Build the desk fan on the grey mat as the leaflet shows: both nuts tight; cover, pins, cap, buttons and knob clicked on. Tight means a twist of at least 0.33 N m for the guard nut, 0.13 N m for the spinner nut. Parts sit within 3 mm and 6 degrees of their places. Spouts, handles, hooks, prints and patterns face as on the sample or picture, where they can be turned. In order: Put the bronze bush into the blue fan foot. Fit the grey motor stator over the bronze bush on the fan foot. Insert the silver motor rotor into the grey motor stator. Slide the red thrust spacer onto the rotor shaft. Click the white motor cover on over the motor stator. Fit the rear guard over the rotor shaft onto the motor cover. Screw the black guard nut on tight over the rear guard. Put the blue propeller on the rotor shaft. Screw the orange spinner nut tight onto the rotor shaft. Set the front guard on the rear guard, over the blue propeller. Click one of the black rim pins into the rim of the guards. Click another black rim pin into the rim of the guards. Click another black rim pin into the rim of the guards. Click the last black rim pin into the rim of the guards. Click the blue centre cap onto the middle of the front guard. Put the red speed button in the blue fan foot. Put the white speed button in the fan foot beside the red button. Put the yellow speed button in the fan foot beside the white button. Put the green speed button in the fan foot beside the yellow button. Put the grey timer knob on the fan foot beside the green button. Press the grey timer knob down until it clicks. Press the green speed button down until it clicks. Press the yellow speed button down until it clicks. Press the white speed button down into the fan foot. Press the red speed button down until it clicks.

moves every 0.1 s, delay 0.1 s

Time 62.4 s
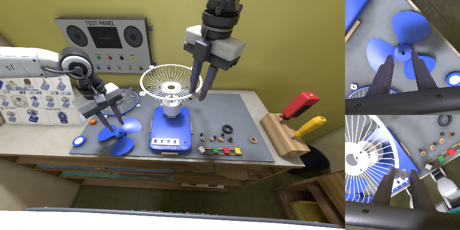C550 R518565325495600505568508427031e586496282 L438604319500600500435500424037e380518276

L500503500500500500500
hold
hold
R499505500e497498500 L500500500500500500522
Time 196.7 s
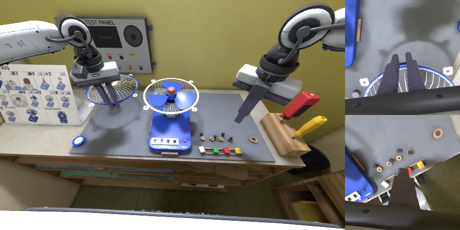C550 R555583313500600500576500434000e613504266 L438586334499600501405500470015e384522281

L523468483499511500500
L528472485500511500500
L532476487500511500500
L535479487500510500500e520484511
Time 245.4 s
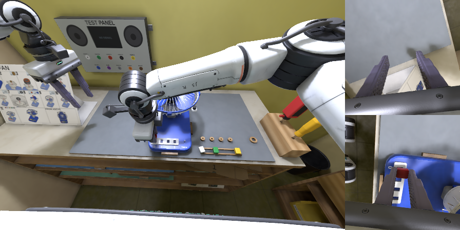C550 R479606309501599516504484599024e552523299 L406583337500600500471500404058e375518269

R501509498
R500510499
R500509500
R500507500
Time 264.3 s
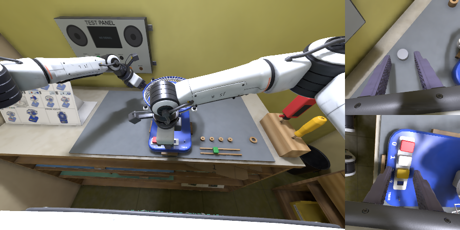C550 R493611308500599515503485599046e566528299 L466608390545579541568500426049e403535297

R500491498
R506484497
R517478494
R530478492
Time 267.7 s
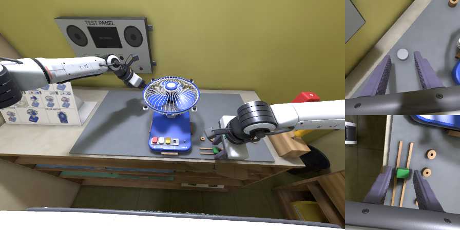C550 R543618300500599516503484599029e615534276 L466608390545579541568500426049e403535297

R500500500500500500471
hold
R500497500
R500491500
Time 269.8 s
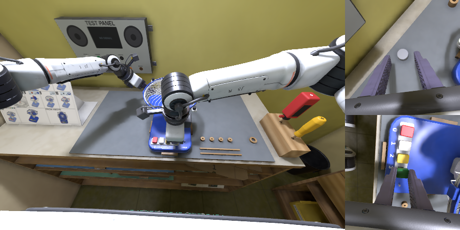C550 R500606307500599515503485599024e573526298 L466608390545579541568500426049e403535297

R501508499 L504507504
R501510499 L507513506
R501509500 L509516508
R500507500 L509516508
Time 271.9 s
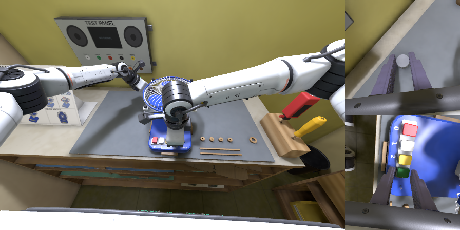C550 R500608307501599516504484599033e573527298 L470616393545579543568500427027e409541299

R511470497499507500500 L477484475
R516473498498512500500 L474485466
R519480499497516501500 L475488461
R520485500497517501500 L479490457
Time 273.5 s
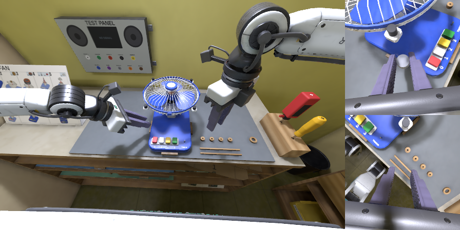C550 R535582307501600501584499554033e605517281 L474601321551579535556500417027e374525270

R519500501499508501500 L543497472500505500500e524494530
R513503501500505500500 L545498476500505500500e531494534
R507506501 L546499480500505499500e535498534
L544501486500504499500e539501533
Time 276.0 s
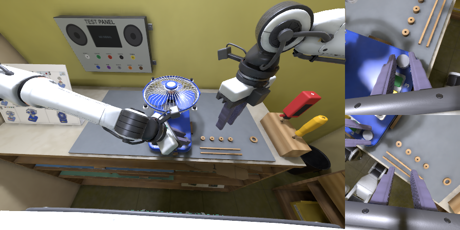C550 R541582307500600500588500547033e610518277 L512609309555578529546500411027e404531297

L500503500500500501509
hold
L500503500499500500500
L500499500
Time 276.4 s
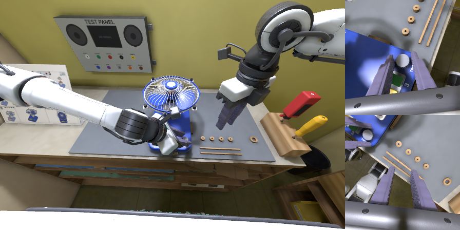C550 R541582307500600500588500547033e610518277 L512610308555579529546501411036e404531297

L500493500
L500488500
L499485500499497502500
L499485501498493504500
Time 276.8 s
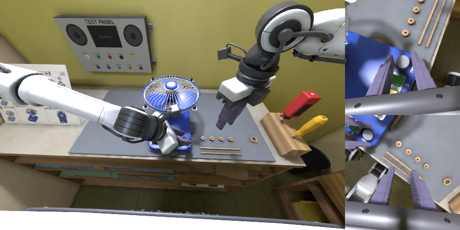C550 R541582307500600500588500547033e610518277 L511606309554579529547500412036e404528297

L499490501496489506500
L499495502495487508500e525482507
L498497501494486508500
L498497501494486507500
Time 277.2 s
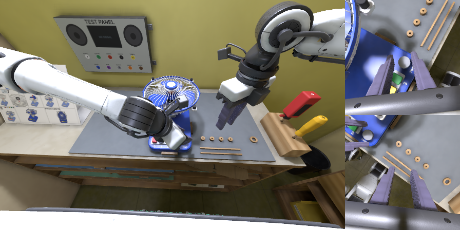C550 R541583307500600500588499547033e610518277 L511603309541585532561500421036e414521299

L498498501494486507500
L499498500493486507500
L500498500493487506500
L500498500494488505500
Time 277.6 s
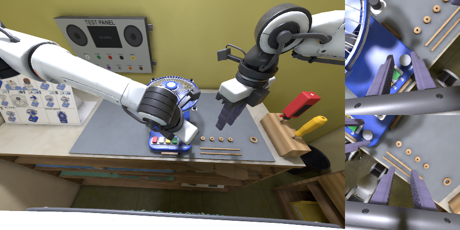C550 R541583307500600500588499547033e610518277 L510602309525592530577500436036e423518301

L501497500496491504500
L502498501497493502500
L503500502498496501500
L504502502
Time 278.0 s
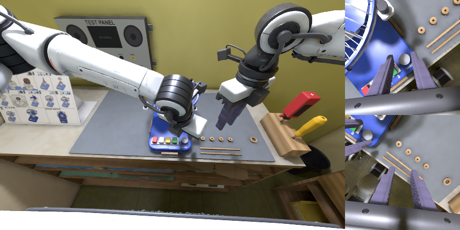C550 R541583307500600500588499547033e610518277 L511601310517595527585500447036e428517302

L503502501
hold
hold
L500500500500500500464
hold
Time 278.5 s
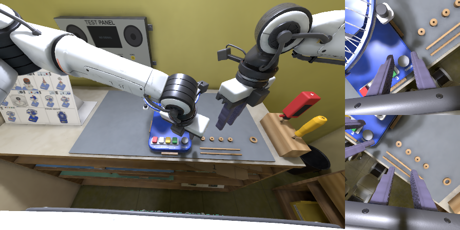C550 R541583307500600500588500547033e610518277 L512601310516595526585500447036e429518302

hold
hold
hold
hold
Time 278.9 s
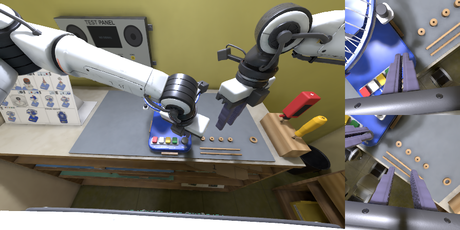C550 R541583307500600500588500547033e610518277 L512601310516595526585500447000e429518302

L500501500
L500506500
L500512500
L500516500
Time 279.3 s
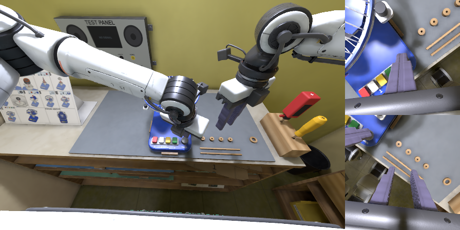C550 R541583307500600500588500547033e610518277 L512604310516595526585500447000e429519302

L500517500
L500518500
L500518500
L499519500
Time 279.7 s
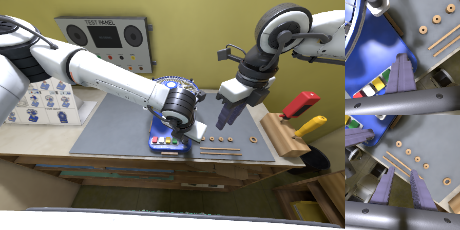C550 R541583308500600501588499547033e610518278 L512609311517595527585500447000e430523304

L499522500e503508502
L499522500
hold
hold
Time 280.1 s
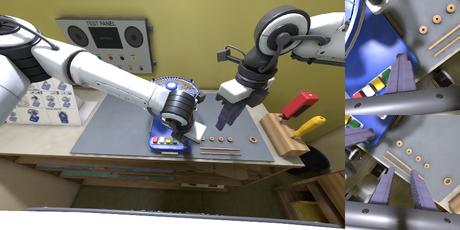C550 R541583308500600501588499547033e610518278 L512610311517595528585500447000e431522304

hold
L499524500
L500525500
L499526500
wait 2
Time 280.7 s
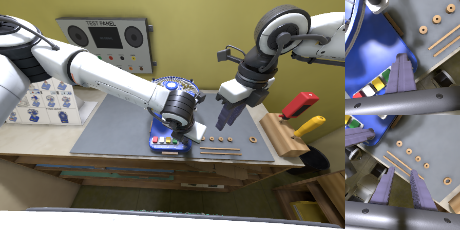C550 R542583308500600501588499547033e610518278 L512610311517594528585501447000e431522304

L500520500
L499512500
L494499500
L488487500
L479484499
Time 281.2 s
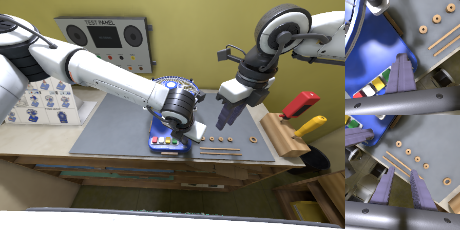C550 R541583307500600500588500547033e610518277 L510608310516595526585500447000e427520302

L474491498
L481504499
L491512501
L497516500e500506502
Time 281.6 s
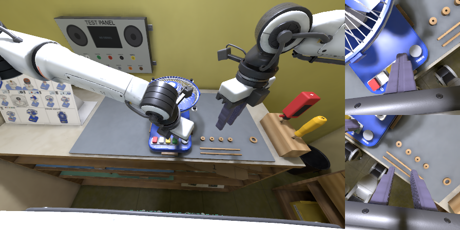C550 R541583307500600500588500547033e610518277 L502606310516595526585500447000e419521301

L499517500e504505502
L500517500e503509503
L500520500e503511503
L500521500
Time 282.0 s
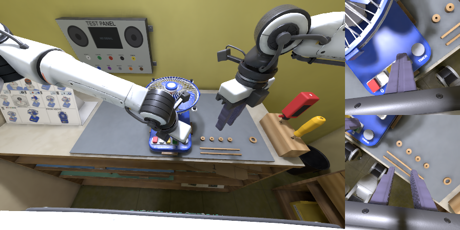C550 R541583308500600501588499547033e610519278 L501609311517595528585500447000e420522302

hold
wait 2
L500523500
L500524500
L500525500
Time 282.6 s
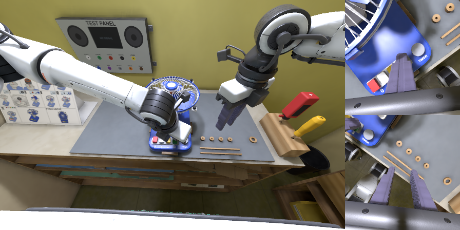C550 R541583308500600501588499547033e610518278 L501609311517595528585501447000e420521302

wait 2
L500519500
L499513500
L497500500
L493489500
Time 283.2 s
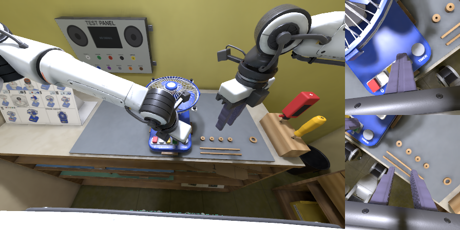C550 R541583307500600500588500547033e610518277 L501608310516595527585500447000e419521301

L486487501
L481495500
L487505501
L495512501
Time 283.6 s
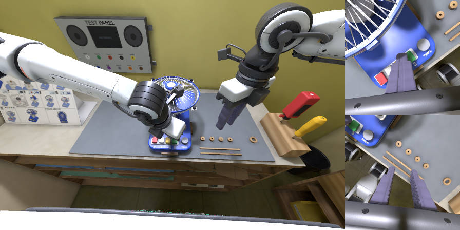C550 R541582307500600500588500547033e610518277 L495605310516595526585500447000e412520298

L499516500e502507503
L500517500e504506503
L500517499
L500520499
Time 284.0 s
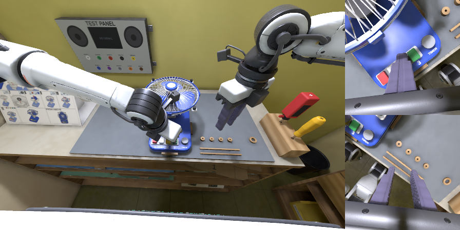C550 R541583308500600501588499547033e610518278 L494609311517595528585500447000e412521300

hold
hold
L500522499
L500524499
hold
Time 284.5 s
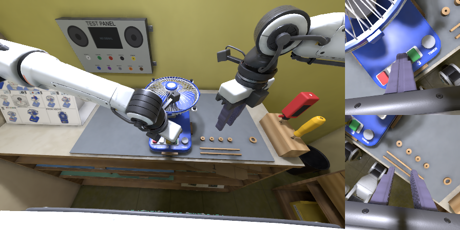C550 R541583308500600501588499547033e610518278 L494609311517594528585501447000e413521300

hold
L500519499
L500512499
L497500500
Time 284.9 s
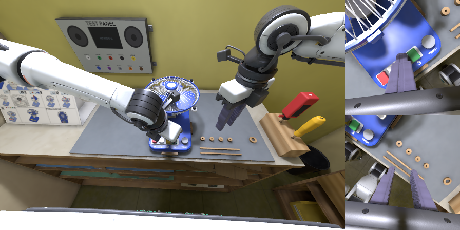C550 R541583307500600500588499547033e610518277 L494609310516595527585501447000e412521299

L493489500
L486487500
L482494500
L487505501
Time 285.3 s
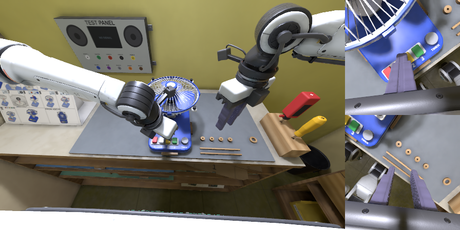C550 R541583307500600500588500547033e610518277 L489605310516595526585500447000e406519296

L495512501e497504500
L499516500e501504502
L500516500
L500517500
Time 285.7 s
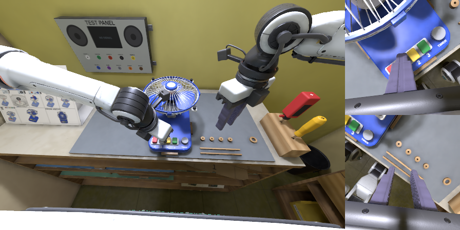C550 R541583308500600501588499547033e610518278 L487609311517595527585500447000e405521296

L500519500
L500520500
hold
hold
L500522500
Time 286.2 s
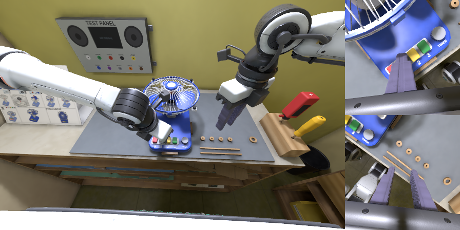C550 R541583308500600501588499547033e610518278 L487609311516595528585501447000e405521297

L500523500
L500524500
hold
L500502502500500500510
L500502502499500500505
L501502502
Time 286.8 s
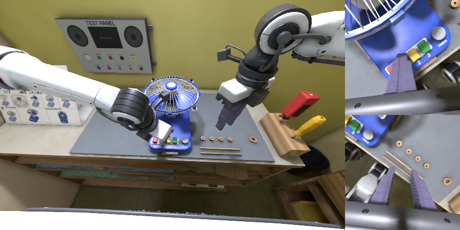C550 R541583307500600500588500547033e610518277 L487608310516595528585501447000e405520296

hold
R500501500
hold
L498497501
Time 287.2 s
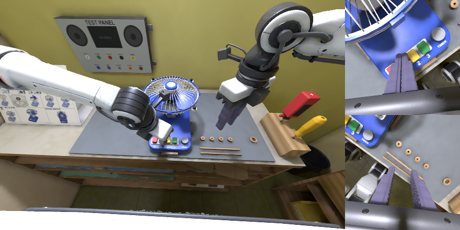C550 R541583307500600500588500547033e610518277 L488608310516595527585501447000e405521296

L496492500499500500500
L489490500
L481494499
L483503499
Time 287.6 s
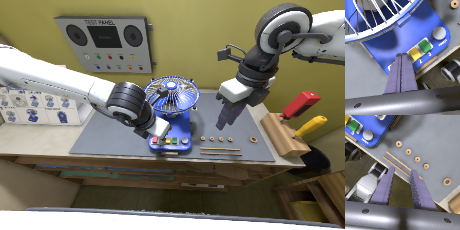C550 R541583307500600500588500547033e610518277 L484605310517595526585500447000e399520292

L492512500
L498516500e503507503
L500517500e504506504
L500518500
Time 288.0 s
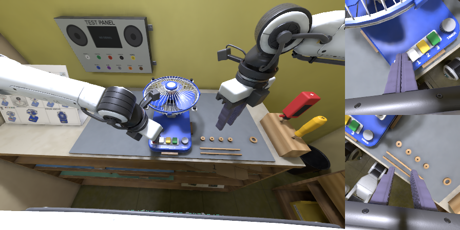C550 R541583307500600500588500547033e610518277 L481609311517595527585500447000e398522292

L500521500
L500522500
hold
hold
L500524500
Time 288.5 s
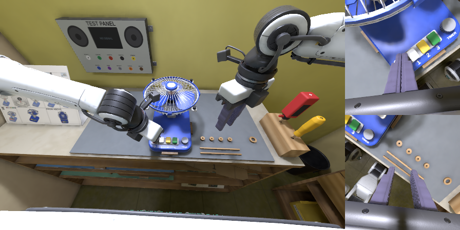C550 R541583308500600501588499547033e610518278 L481609311517594528585501447000e398522293

L500525500
hold
R500502503 L500502503499500500500
hold
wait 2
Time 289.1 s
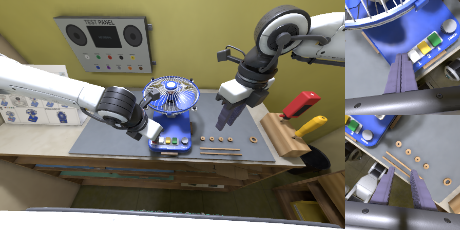C550 R541583307500600500588500547033e610518277 L480608311517595527585501447000e398521292

hold
L500496499500500500500
L500491499
L501488500
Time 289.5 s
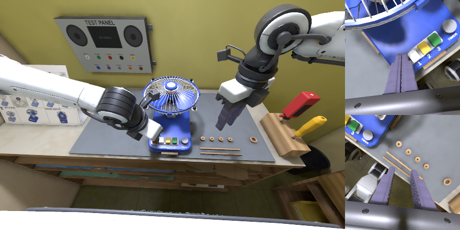C550 R541583307500600500588500547033e610518277 L481607311517595528585501447000e397521291

L500491500
L500495500
hold
hold
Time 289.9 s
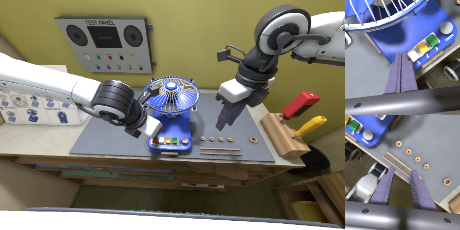C550 R541583307500600500588500547033e610518277 L481604311517595528585501447000e397519291

hold
L498495501500500500540
L494490501500500500540
L484484500500500500540
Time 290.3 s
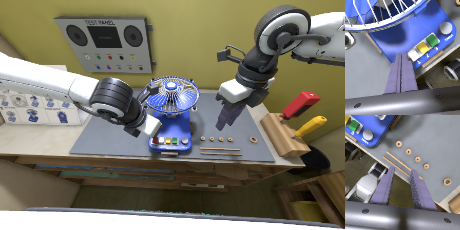C550 R541583307500600500588500547033e610518277 L479602311517594528585501447000e395518290

R500500500 L473480500500500500540e472492476
L463479501500500500540e464495467
L458482501500500500522e462501462
L459487501e466508463
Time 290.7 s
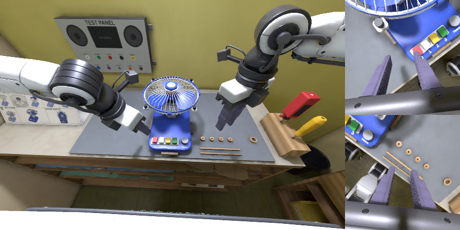C550 R541583307500600500588500547033e610518277 L464593311517594528585500447050e380517276

L463492501e473511467
L470497501
L477502501
L486505501
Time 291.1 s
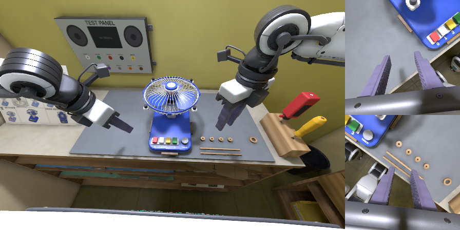C550 R541583307500600500588500547033e610518277 L451591312518594528584500446050e370522263

L494506501
L498504501
hold
hold
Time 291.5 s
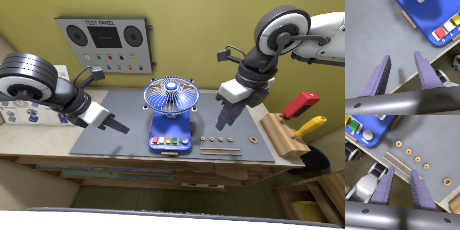C550 R541583307500600500588500547033e610518277 L449593312517594528585501447050e369523262

hold
hold
hold
hold
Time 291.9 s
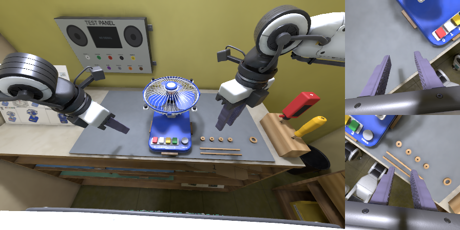C550 R541583307500600500588500547033e610518277 L449593312517594528585501447050e369523262

hold
hold
hold
hold
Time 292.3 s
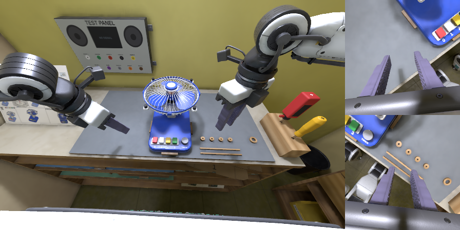C550 R541583307500600500588500547033e610518277 L449593312517594528585501447050e369523262

done
